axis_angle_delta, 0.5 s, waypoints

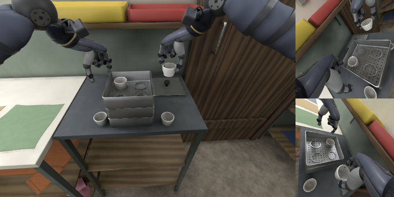R 569 -79 211, 0 0 -100, 67 75 0, 28, tips 15 17 124, 15 75 126, 6 45 64, -10 43 57, -22 42 52. L 545 165 194, 1 0 -100, -86 51 -1, 41, tips 15 -9 125, 15 -85 125, 6 -44 74, -10 -40 66, -22 -39 59. Base. Head 0 40. Camera 135 0 423, 77 0 -64, 0 -100 0

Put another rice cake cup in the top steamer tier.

right position: 1.1 7.1 0.1; rotation: 0.04 -0.12 -0.99 0.9; gripper: 1.2; thumb: 0.0 0.8 -0.1; index: 0.2 -0.9 -0.1; middle: 0.0 0.0 0.0; ring: 0.0 -0.1 0.0; little: 0.0 0.0 0.0
left position: -4.7 3.4 -3.2; rotation: -0.01 0.03 1.00 17.1; gripper: 4.1; thumb: 0.0 0.0 0.0; index: 0.0 0.0 0.0; middle: 0.0 0.0 0.0; ring: 0.0 0.0 0.0; little: 0.0 0.0 0.0
base: -0.1 0.0 0.0
head: 0.1 0.0
